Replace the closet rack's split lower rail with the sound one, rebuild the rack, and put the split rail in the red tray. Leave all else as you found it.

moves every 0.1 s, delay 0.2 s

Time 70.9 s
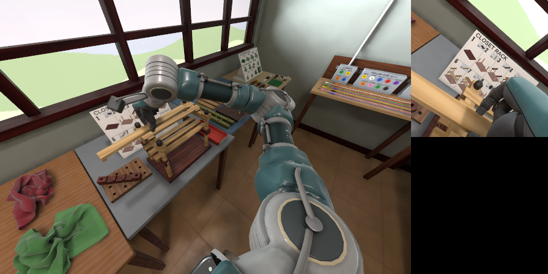C544 R445577337494600505425492566012t515531624i516571625m507545563r490543556l478541551e545559338

R474503446500498499500
R474503445500498499500e449495502
R475508446499497500500
R476515449
R479526455499498500500
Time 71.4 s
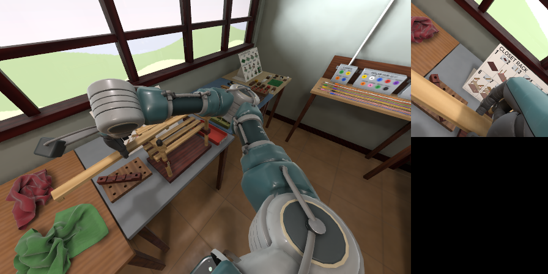C544 R432579310495600505423493563012t515531624i516571625m507545563r490543556l478541551e520558340

R483538463500498500500
R488547474500497500500
R493554485e496530496
R497557492500498500500e505531497
R499559496500498500500e510532497
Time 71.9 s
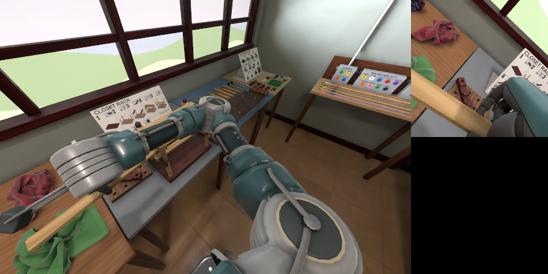C544 R423597292495600504420493560012t515531624i516571625m507545563r490543556l478541551e501565337

R500559498500498500500e513531497
R500558499500498501500e514530496
R500558499500498501500e513529494
R499558499500498500500t502512497i501488498e511529493
R499556499e509526492
